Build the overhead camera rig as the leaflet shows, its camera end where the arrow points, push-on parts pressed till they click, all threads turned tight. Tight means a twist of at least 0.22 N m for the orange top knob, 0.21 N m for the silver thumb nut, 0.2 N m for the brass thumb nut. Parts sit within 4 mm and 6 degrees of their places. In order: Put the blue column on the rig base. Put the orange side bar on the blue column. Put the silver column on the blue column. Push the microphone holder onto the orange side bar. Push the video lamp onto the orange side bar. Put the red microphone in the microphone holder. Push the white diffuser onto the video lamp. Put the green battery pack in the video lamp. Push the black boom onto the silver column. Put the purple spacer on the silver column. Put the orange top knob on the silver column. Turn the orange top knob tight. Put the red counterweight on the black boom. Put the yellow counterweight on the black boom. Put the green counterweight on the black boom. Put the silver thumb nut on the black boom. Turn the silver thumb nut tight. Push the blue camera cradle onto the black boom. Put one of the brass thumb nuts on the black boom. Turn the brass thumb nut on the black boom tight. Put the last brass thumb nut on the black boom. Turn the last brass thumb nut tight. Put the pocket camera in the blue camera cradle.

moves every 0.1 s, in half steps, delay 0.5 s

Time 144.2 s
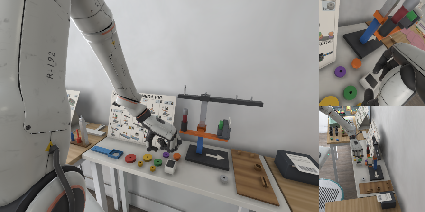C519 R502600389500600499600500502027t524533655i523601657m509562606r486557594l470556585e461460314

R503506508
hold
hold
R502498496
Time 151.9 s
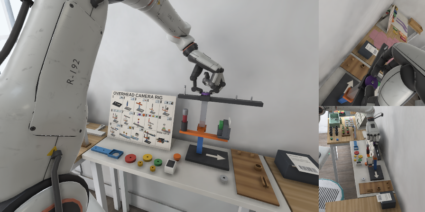C519 R550536409500600502596501472014t525542655i525590657m509564589r486561580l469559573e474464318

R500498497
hold
hold
hold
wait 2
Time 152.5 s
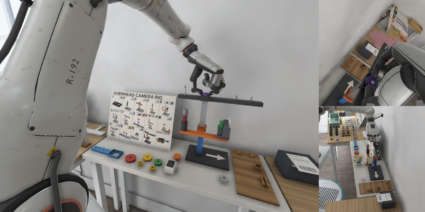C519 R550537409500600502596501472014t525542655i525590657m509564589r486561580l469559573e474463318

Rt501508497i501492496
R499500498t500501500i500499500
R498498497t500499500i500501500
R499494496t500498500i500502500
R500488497t500497500i500502500
R500482497t500497500i500503500
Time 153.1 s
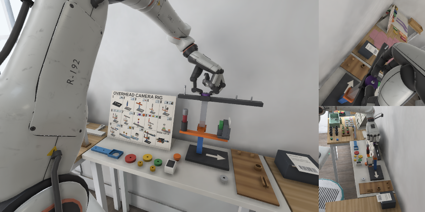C519 R550537409500600502596501472014t525542655i525590657m509564589r486561580l469559573e474464318

R498470494t499495500i499507500m500498505r500499502l500499502
R495462487m500499508r500499505l501497507
R491468469i499503500m500499508r500495507l500498505
R486482453m500500509r500498509l501498507
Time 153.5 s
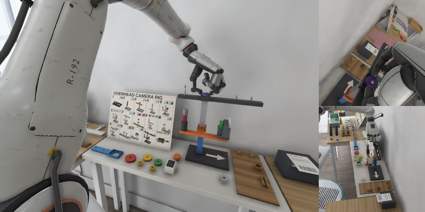C519 R550536409500600502596501472016t525540655i525591657m509564589r486561580l469559573e474463318

R489490463m500499508r500500505l501499506
Rm500499506r500501505
Rm500500503
Rr500500503l500500501
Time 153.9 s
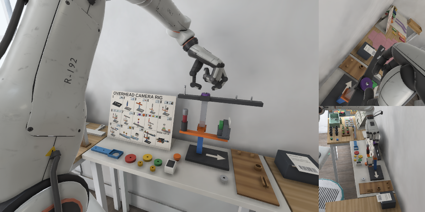C519 R549530407500600502596501472024t524535655i524598657m509563595r486560583l469557577e473463316

Rm500500501r500499502
hold
Rl501500501
R498498497
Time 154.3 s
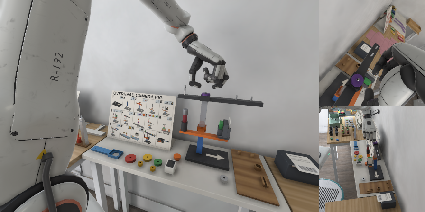C519 R548528402500600503596501472024t524535655i524598657m509562604r486558591l470556583e470460310

hold
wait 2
Rt500500501i499502502
Rt501492511i498512513
Rt500474520i497531520
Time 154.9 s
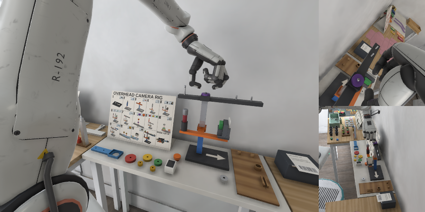C519 R548528402500600502596501472024t524535655i524598657m509562605r486557594l470556585e470460311

Rt502462520i499542516
Rt498460509i500534506
Rt497475500i501514500
Rt497488497i500505498
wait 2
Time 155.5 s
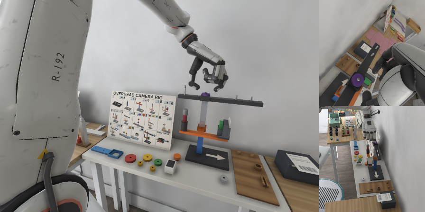C519 R547528402500600502596501472041t524525667i521613671m509562605r486557594l470556585e470460311

hold
Ri500506498
hold
hold
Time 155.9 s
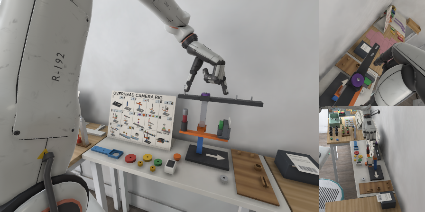C519 R547528402500600502596501472096t522486676i521645677m509562605r486557594l470556585e470460311

hold
hold
hold
hold
hold
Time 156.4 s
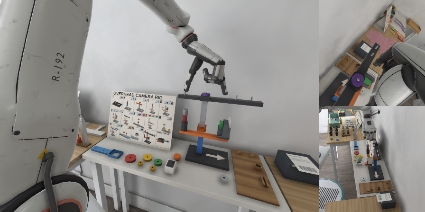C519 R547528402500600502596501472097t522484675i521644678m509562605r486557594l470556585e470460311

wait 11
R489510486502504499500t500512502i500495501
R479524473504508499500t500518502i500489501
R468536462506512498500t500517501i500491500
R461544457508514497500t500512500i500494498
R453564456509518495500t500511500i500494499
R451578460509522495500t500514500i500489500
R455586472509522495500t500513500i500487500
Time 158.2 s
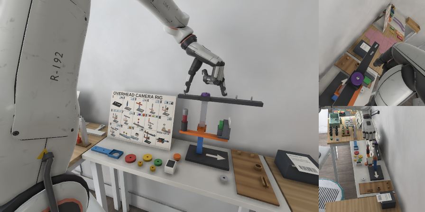C519 R546530400500600503595501470089t522491676i521639679m509562605r486557594l470556585e470460310

R458590482509522495500t500510500i500489500
R463590491509520495500t500509500i500489500
R466586496509518495500t500509500i500488500
R469580499509518495500t500509500i500488500
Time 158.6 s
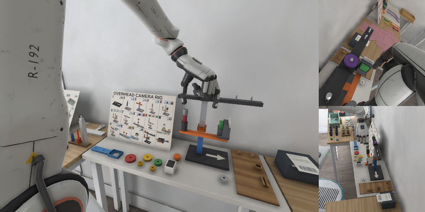C519 R537542392504599509591500459065t522509677i521629678m509562605r486557594l470556585e465457301

R472576499508516497500t499500500i500498500
R475572504506514498500t500508499i501490499m500500497r500500497l500500498
R480566510506514498500t500502500i500496500m499500500r499500500l500499500
R484560515505512496500t500505499i500494499r499500500l500500499
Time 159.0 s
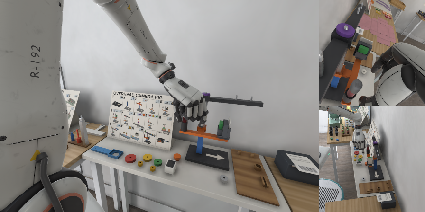C519 R530559389510598515584500446046t522521677i521615678m509562605r486557594l470556585e463457302

R488556517505510496500t501513498i501487498m500500497r500501497l500501497
R489550519505510496500t500499500i499501500m500500501r500500501l500500501
R492546519506508498500
R492540519504506499500l500500502
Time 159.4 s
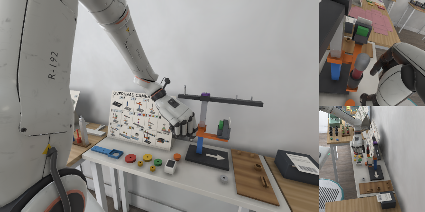C519 R523578390516597519576500435031t521530676i522603678m509562604r486557592l470556584e464459311

R494536518503506498500l501500500
R495532514503506498500
R496530511
R496524508503502500500
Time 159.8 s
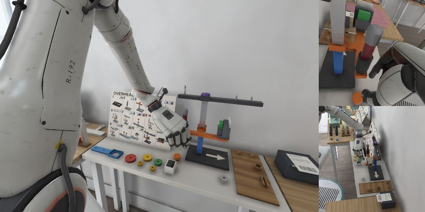C519 R521591395522595520570499429022t522536676i522597677m509561603r486557592l469556583e465464322

R497522505502502499500
R500516503502502499500
R500512500
hold
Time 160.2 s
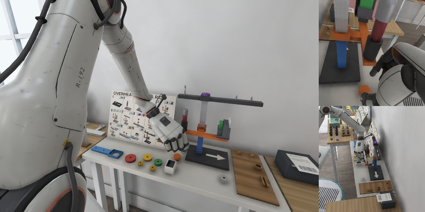C519 R520599399525595521566499425030t521531676i521602678m509562605r486557594l470555585e465469331

hold
hold
R501512494
R504526492
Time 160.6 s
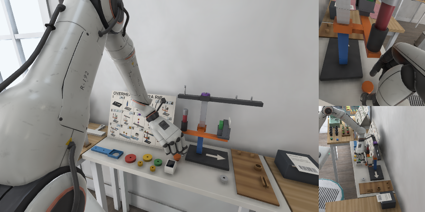C519 R519604400526594521565499424030t521530676i521602678m509562605r486557594l470555585e466472335

R504530492
R502522496
R500516497
R500512497
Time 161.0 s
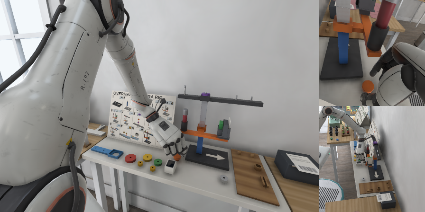C519 R519604400526594522565500424030t521530676i521602678m509562605r486557594l470555585e466473335

hold
hold
hold
Rt500505500i500496500
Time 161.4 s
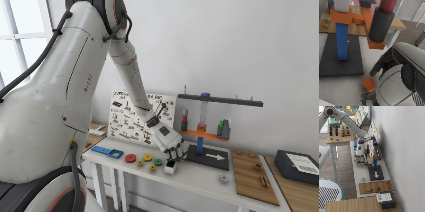C519 R520610399526594522565500424030t521530676i521602678m509562605r486557594l470555585e467475338

hold
Rt500505500i500496500
Rt500504500i500495500
Rt500503500
Rt500503500i500495500
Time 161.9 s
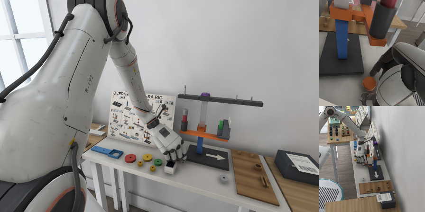C519 R520612399526594522565500424030t521530676i521602678m509562605r486557594l470555585e467476339

Rt500503500i500495500
Rt500503500i500495500
Rt500501500i500497499
Rt500508498i500491497m500500497r500501497l500500498
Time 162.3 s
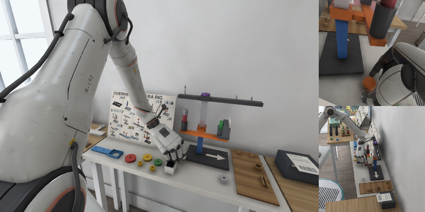C519 R520612399526594522565500424022t522536676i522598678m509561605r486557594l470555585e467476339

Rt501515496i502486496m500500495r500500496l501500496
Rt501517496i502484496r500500496
R500494497t501517496i502484496m500500495r500500496l501501496
R500484497m500500496r500500496l501501496
R499472493m500500496r500501496
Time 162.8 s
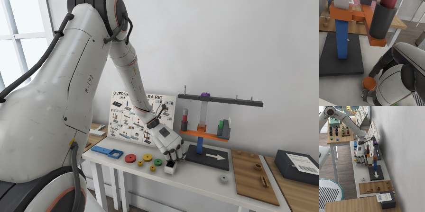C519 R520611399526594522565500424018t522538677i522594679m509561605r486557594l470555585e467476339

R500460487m500500496r500501496l500501497
R499444473m500500496r500501496l500501497
R498424456m500500496r500501496l500501497
R500414444500502500500m500500496r500501497l500501497
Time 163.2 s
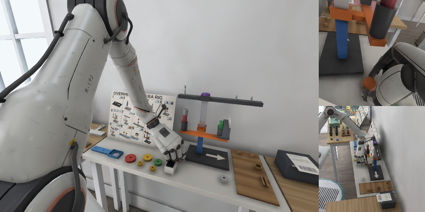C519 R520611399526594522565500424016t522540676i522592678m509562601r486557590l470556581e467476339

R500412439
R503412442m500501497r499502498l500501498
R506410447
R512406460
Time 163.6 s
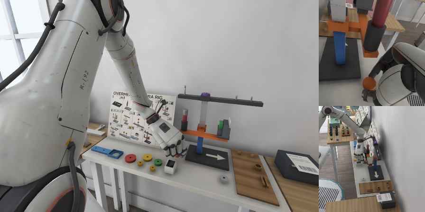C519 R520603397525594522565500424016t522540676i522592678m509562594r486557584l470557576e466471333

R519404475m500501500r500502499
R527402489499504498500
R533400500
R536400507
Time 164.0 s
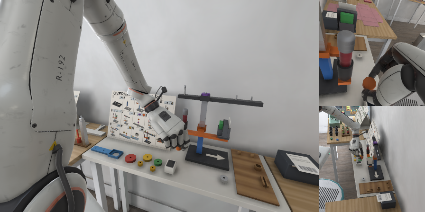C519 R519587386525594522565500424016t522540676i522592678m509562591r486558581l469558573e463460313

R537402512500502500500
R538408519
R542410528499502498500
R546416543499502498500
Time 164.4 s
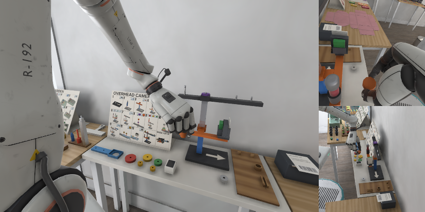C519 R523564379525594522565501424017t522540676i522592678m509563589r486561580l469559572e461456298

R548430559
R550442570500502497500
R549452576
R548460574
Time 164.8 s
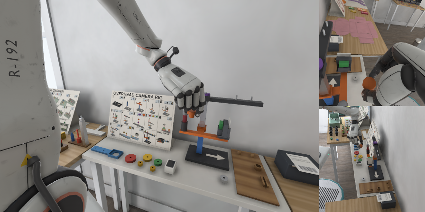C519 R529545381525594522564501423017t522540676i522592678m509563589r486561580l469559572e461455294

R540474560
R528488542
R514504522503500498500
R506510508
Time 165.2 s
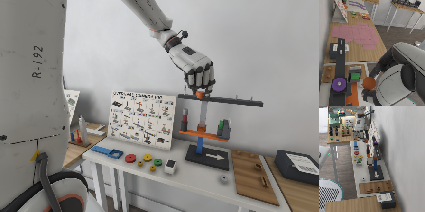C519 R539529391525595521563501423017t522540676i522592678m509563589r486561580l469559572e465458305

hold
hold
hold
R500500497503500500500
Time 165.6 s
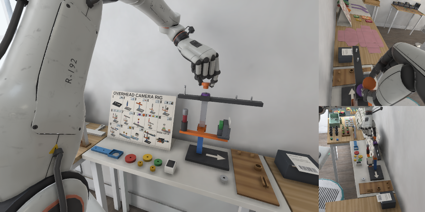C519 R548521406525595520563500422017t522540676i522592678m509563589r486561580l469559572e471464319

R502504499504500502500
R502508499
R500508497
R500508497
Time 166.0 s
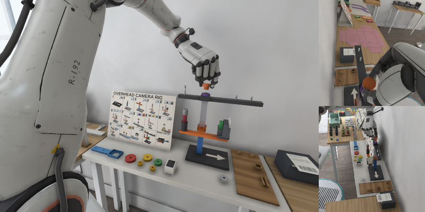C519 R549523408526594521562500422017t522540676i522592678m509563589r486561580l469559572e471464320

R499504496
R499504496
R499504498
R499504498
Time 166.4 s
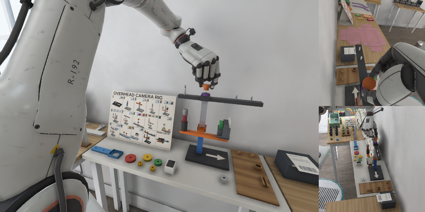C519 R549524408525594523562502422017t522540676i522592678m509563589r486561580l469559572e471464319

R500504497
R500504497
R500498497
hold
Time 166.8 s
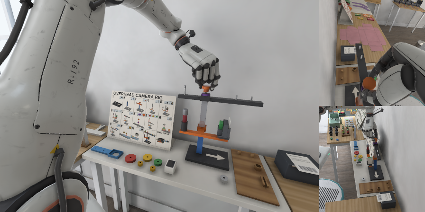C519 R549526408525594523562502422017t522540676i522592678m509563589r486561580l469559572e471464319

hold
hold
hold
hold
Rt500513497i502488497
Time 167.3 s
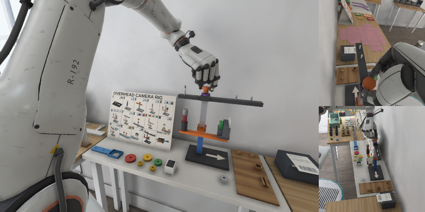C519 R549526408525594523562502422017t522540676i522592678m509563589r486561580l469559572e471464319

Rt500504499i501496499
Rt500499500i500501500
Rt500499500i500501500
Rt500498500i500502500
Rt500498500i500502500
Rt500494500i500506500m500499502r500499502l500499502
Rt500494500i500507500m500499508r500500505
Rm500499508r500498505l501497507
Rm500500509r500497509l501498505
Rm500500508l501497505
R499498496500494500500m500500503r499501505l501498504
R500498497497488500500m500500503r500500503
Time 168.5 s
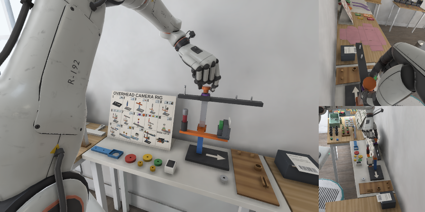C519 R549527408525594523562502422023t521536676i522597678m509563590r486561580l469559572e472464319

R500496497497482500500m500500503r500500503l501500503
R500496497494476499500m500500503
R501496494494470499500r500499502
R502498496494466499500l500501501
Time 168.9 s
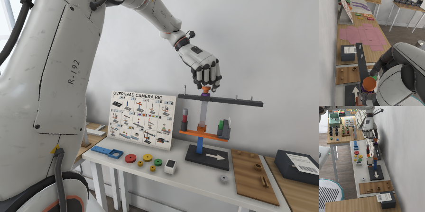C519 R549527408525594523563502422030t521531676i522602678m509562602r486557590l469555580e472464319

R500496497493466498500l500501501
R500496497493466498500l500501501
R500496497493464498500
R502496496494464499500
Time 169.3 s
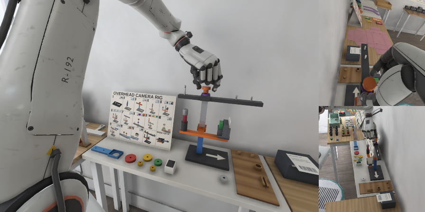C519 R549527408522595523574499433030t521531676i522602678m509562605r486558593l470554583e470462316

R500496497494464499500
R500496497494466499500
R500498497493466498500m500500501
R503496498493464498500
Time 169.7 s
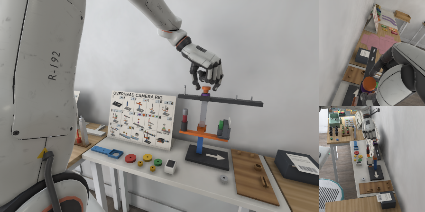C519 R549527408517596523587496451030t521531676i522602678m509562605r486557594l470555584e468459309

R503498498494464499500
R500496497494466499500
R500496497493466498500
R502496499493466498500
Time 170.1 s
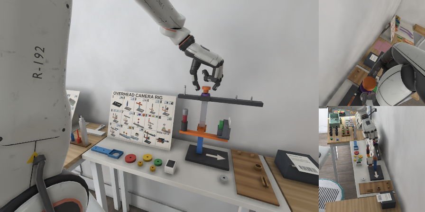C519 R549526408511597521598494480030t521531676i522602678m509562605r486557594l470555584e467457303

R502498499494466499500
R502498499493464501500
R502498499493464501500
R502498499494466499500
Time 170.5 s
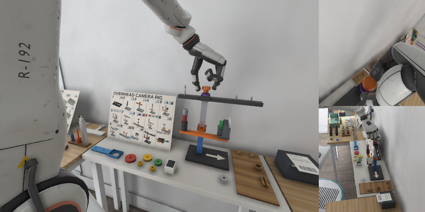C519 R550526408506598517599492507030t521531676i522602678m509562606r486557594l470555584e465456298

R502496499494466499500
R499496498494464499500
R500498500494466499500
R502498499494466499500
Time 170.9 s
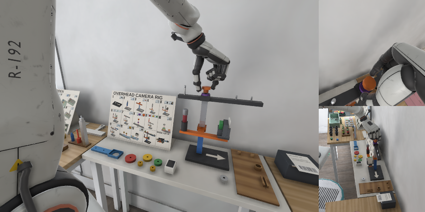C519 R550526408503599512594493534030t521531676i522602678m509562606r486557594l470555584e465456296

R502498499494466499500
R502498499494466499500
R499498498494472502500
R499498498496478501500
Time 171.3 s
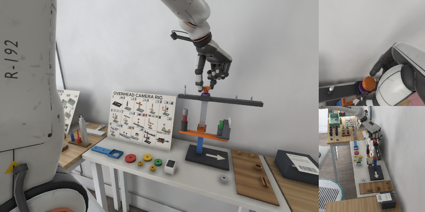C519 R550526408501600507581495558030t521531676i522602678m509562606r486557594l470555584e466456295

R499498498498484501500
R500500497498492501500
R500498497500496500500
hold
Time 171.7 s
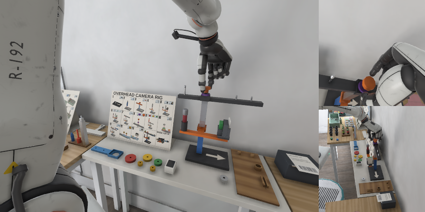C519 R550526408501600502564498577030t521531676i522602678m509562606r486557594l470555584e468456296

hold
hold
R499498498
R498498501
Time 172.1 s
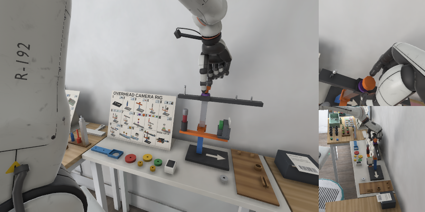C519 R550526408500600500556500583030t521531676i522602678m509562606r486557594l470555584e470457298

R498498501498500501500
hold
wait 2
Rt500505500i499496500
hold
